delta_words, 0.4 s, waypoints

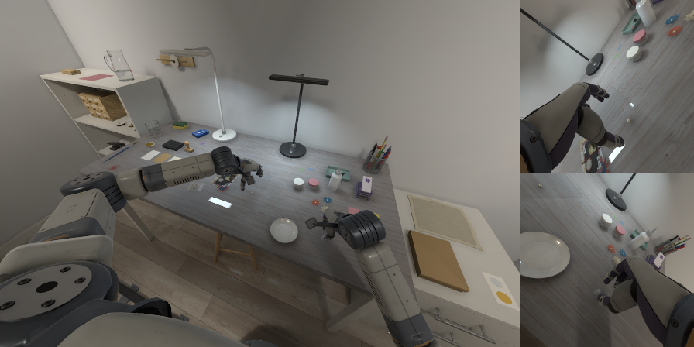R 226 544 316, 1 100 0, 14 0 99, 12, tips 15 27 124, 16 66 125, 6 44 75, -10 40 66, -21 39 60. L -38 510 537, -2 98 18, -68 12 -73, 85, tips 16 4 124, 24 -97 126, 6 -97 125, -10 -40 66, -22 -39 60. Base. Camera 585, 0 66 75, 100 0 0

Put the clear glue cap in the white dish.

R left 1 down 24 tipaway 0 open 1t500500500i499500500m500500500l500500499 L right 0 open 1i500499499m500500500r500500500l500500500
